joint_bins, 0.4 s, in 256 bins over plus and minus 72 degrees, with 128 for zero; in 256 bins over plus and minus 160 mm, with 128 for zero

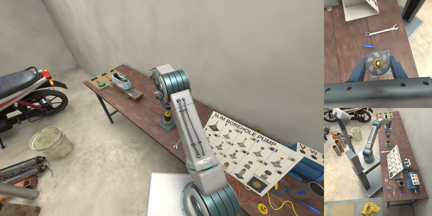R joints -26 51 -8 69 -7 89 -25, 579 150 211, -36 -37 -86, -72 70 0, 51. Torso joints 602. Base. Camera 3 156 793, 68 4 -73, 6 -100 0

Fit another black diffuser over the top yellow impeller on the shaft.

128 129 128 128 128 127 128 99 128 128 128 128
